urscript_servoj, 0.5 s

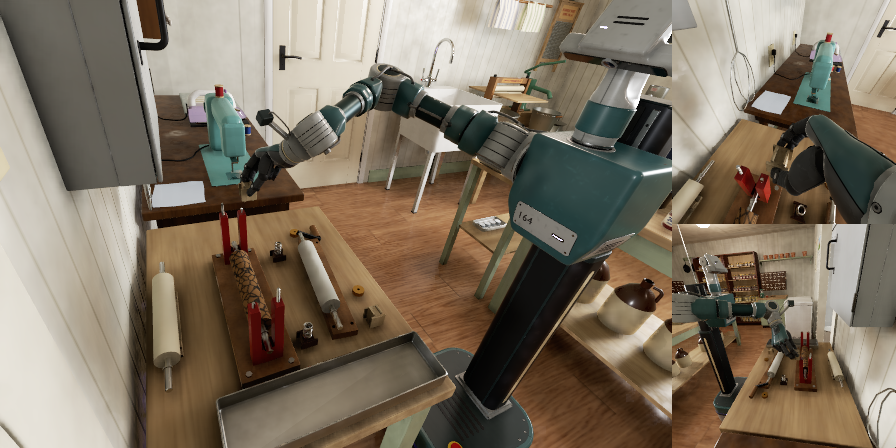R joints 115 59 -120 101 -127 84 -35, 618 -378 956, 53 1 -85, 0 -100 -1, 29, tips 15 25 124, 23 70 126, 6 70 125, -10 42 56, -22 42 51. Torso joints 598. Base. Camera 765 343 1339, -40 -74 -55, -90 42 10
servoj([2.0120, 1.0285, -2.1027, 1.7602, -2.2091, 1.4713, -0.6022])
rq_move(178)
set_thumb([0.015, 0.025, 0.124])
set_index([0.023, 0.070, 0.126])
set_middle([0.006, 0.070, 0.125])
set_ring([-0.010, 0.042, 0.056])
set_little([-0.022, 0.042, 0.051])
set_torso([0.598])
set_base([0.000, 0.000, 0.0000])

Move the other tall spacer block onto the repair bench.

servoj([1.8996, 1.2515, -2.1807, 1.9254, -2.4234, 1.3782, -0.5119])
rq_move(216)
set_thumb([0.017, 0.052, 0.115])
set_index([0.022, 0.054, 0.122])
set_middle([0.005, 0.056, 0.120])
set_ring([-0.010, 0.043, 0.056])
set_little([-0.021, 0.042, 0.050])
set_base([0.000, 0.000, 0.0005])
